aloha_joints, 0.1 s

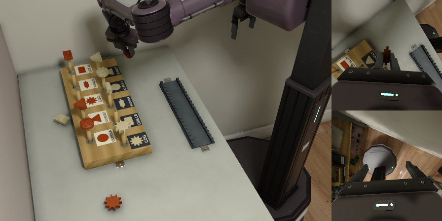R joints -27 11 -21 132 -1 -102 25, 278 -131 868, 0 0 -100, 0 -100 0, 110. L joints 48 81 -62 102 -64 7 42, 435 357 923, 14 -33 -93, -92 -39 0, 18. Torso joints 790. Base. Camera -527 1123 1788, 51 -51 -69, -70 -71 0
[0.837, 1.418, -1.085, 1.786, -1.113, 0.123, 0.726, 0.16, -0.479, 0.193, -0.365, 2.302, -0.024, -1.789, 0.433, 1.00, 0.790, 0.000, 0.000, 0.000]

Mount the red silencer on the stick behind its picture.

[0.849, 1.458, -1.051, 1.705, -1.124, 0.159, 0.797, 0.01, -0.479, 0.193, -0.364, 2.301, -0.024, -1.789, 0.433, 1.00, 0.790, 0.000, 0.000, 0.000]
